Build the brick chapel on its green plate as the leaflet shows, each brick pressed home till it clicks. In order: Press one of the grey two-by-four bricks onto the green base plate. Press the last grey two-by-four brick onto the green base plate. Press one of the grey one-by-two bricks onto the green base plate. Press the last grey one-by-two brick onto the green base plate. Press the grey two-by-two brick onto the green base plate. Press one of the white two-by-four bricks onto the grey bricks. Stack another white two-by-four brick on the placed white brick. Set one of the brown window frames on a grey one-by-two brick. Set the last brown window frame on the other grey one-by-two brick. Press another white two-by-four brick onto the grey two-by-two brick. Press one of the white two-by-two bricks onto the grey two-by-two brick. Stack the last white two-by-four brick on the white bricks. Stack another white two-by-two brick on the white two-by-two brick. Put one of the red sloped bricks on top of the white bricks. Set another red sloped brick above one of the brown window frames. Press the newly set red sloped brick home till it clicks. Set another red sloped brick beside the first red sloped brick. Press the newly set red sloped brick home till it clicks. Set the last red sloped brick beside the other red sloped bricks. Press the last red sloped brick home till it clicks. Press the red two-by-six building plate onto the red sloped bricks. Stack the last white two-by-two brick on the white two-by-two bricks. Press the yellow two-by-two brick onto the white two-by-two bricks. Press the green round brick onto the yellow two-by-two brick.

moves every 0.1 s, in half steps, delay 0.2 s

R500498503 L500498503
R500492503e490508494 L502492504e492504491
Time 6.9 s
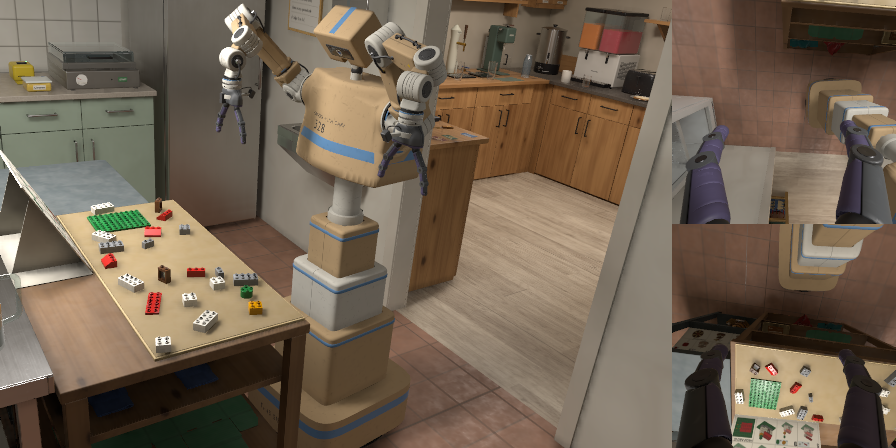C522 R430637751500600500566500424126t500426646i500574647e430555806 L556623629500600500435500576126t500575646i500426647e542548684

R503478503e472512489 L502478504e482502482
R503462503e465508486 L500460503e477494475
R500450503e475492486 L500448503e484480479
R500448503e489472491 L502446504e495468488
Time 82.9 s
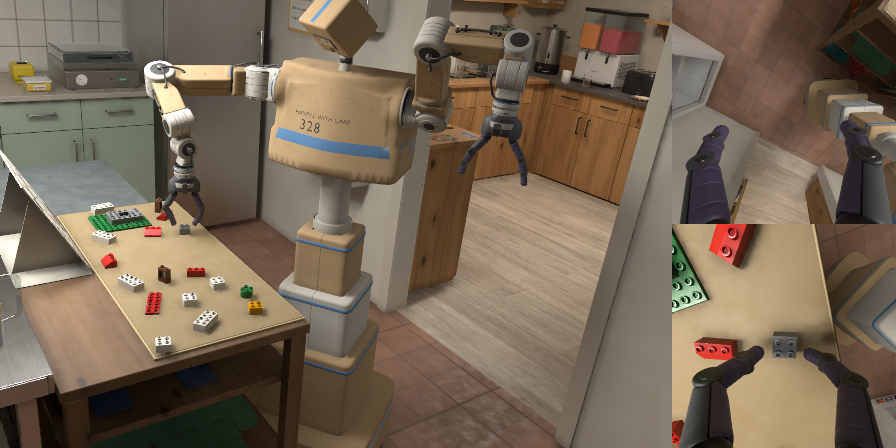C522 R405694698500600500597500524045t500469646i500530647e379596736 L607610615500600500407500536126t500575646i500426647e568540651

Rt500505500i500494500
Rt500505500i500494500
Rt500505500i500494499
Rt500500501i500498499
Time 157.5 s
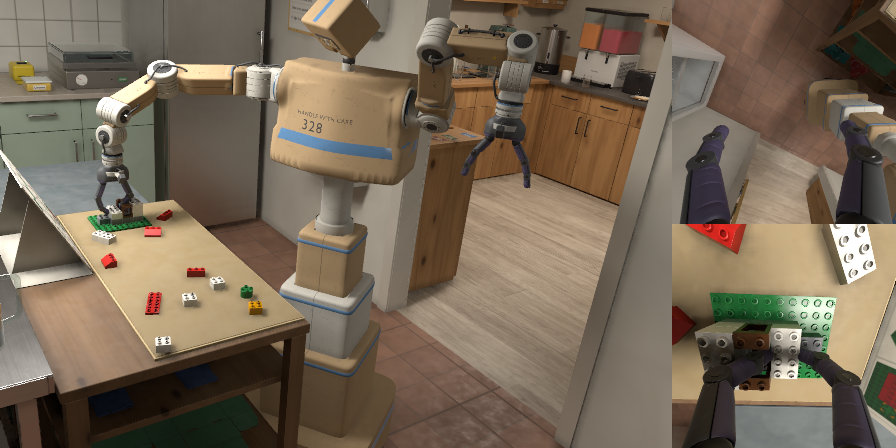C522 R349692705499600499418499443024t500481645i500522645e379596743 L609610612500600500407500537126t500575646i500426647e569540649

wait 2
R503508504t500516494i500475491
R504500502503500499500t500499500i500499500
R504500502t500498500i500501500
R504496502t500498500i500501500
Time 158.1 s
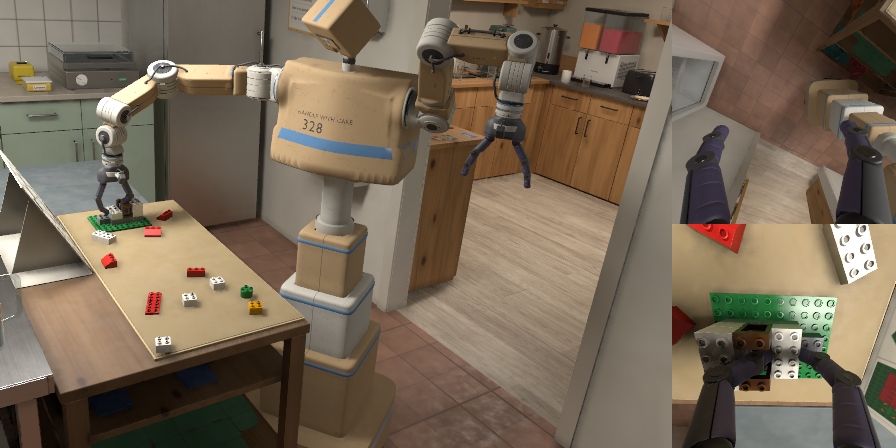C522 R349692705499600499418499443024t500481644i500522645e379596743 L609610612500600500407500537126t500575646i500426647e569541649

R504484502
R504470502500498500500
R500452496500488500500
R495442488500474500500t500499500
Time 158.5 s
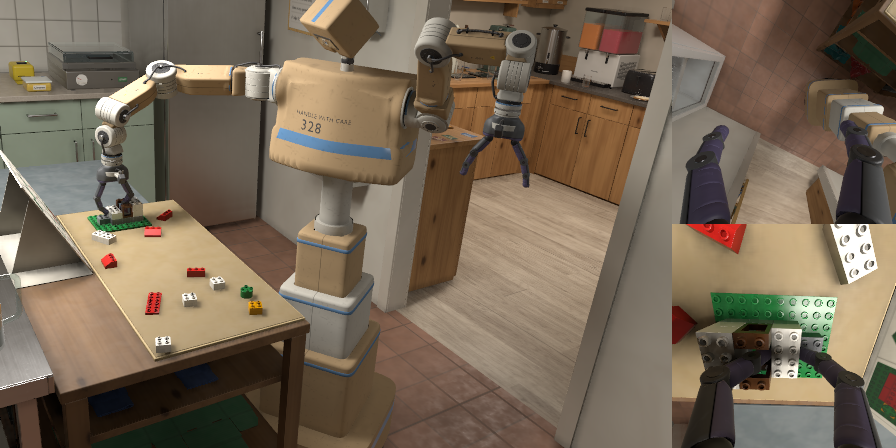C522 R349691705500600500418500443030t500478645i500525646e379596743 L608610612500600500407500537126t500575646i500426647e569540649

R486452475500454500500t500498501i500500501
R480470465500440500500t500497501i500501501e508484441
R479484462500440500500t500497501e508488432
R482492469500450500500
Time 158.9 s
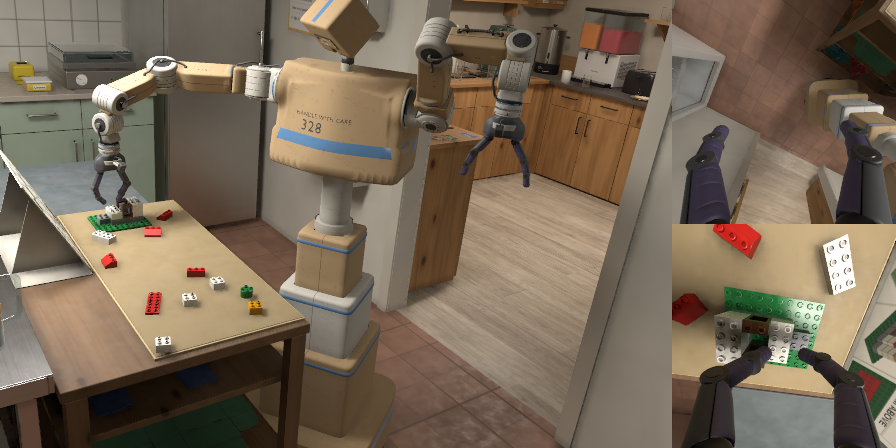C522 R348682703500600500429499429030t500477645i500524646e379592742 L608610613500600500407500537126t500575646i500426647e569540649

R489504478500462500500
R495512488501476503500
R497508496499488502500
hold
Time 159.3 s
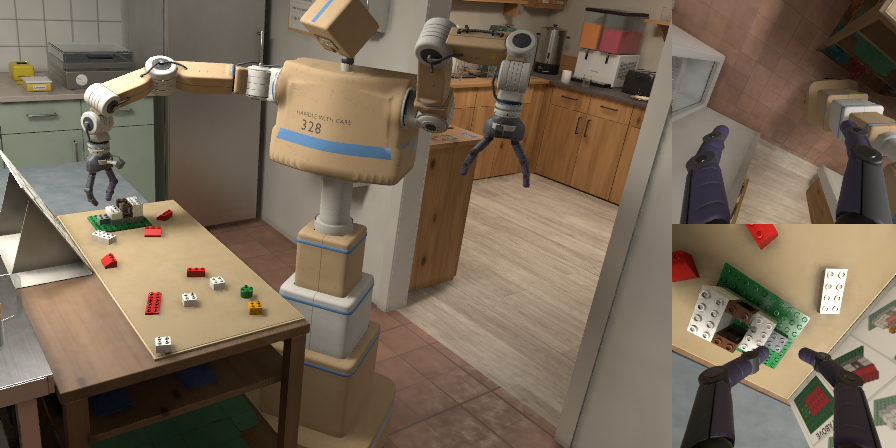C522 R343681696501600500460500408034t500475646i500525647e382591730 L608610612500600500407500537126t500575646i500426647e569540649

R504498502
hold
hold
hold
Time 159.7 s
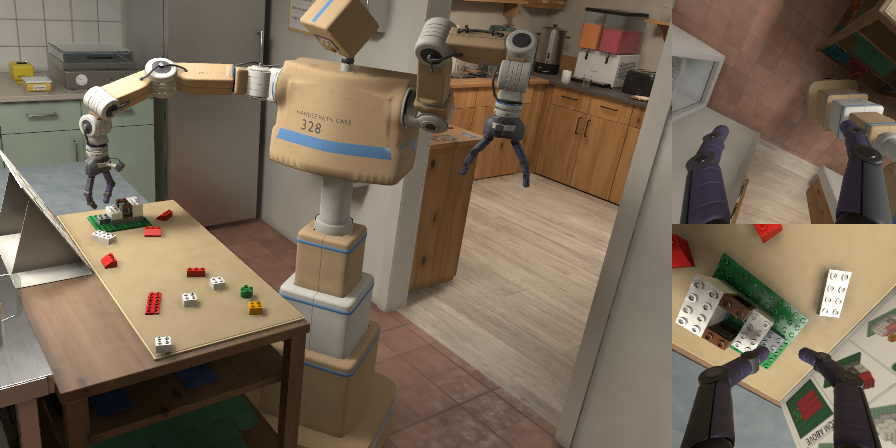C522 R343682695500600499465499406034t500475646i500525647e382592729 L608610612500600500407500537126t500575646i500426647e569540649

hold
hold
R503496504
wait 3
B502502504
